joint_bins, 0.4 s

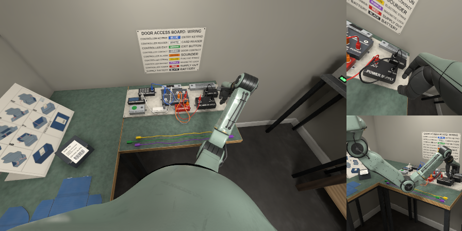R joints 19 37 94 16 -97 -17, 728 -138 972, -1 4 -100, 99 10 -1, 12, tips 19 34 148, 20 78 150, 8 52 90, -13 48 80. Torso joints 596. Base. Head 14 53. Camera 102 17 1568, 58 14 -80, 23 -97 0

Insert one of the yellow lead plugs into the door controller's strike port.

117 97 174 88 133 91 27 128 128 128 128 128 128 128 128 128 128 128 128 128 128 128 128 128 128
